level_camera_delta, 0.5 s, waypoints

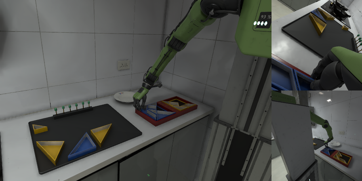R 58 503 977, 7 100 3, -82 7 -57, 2, tips 15 37 125, 23 53 126, 7 55 125, -10 43 56. Base. Camera 550, 2 36 93, 100 -6 0

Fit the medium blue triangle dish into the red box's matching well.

R500501500501500500513t500495499i501512499m500507500r500499505 B500500500
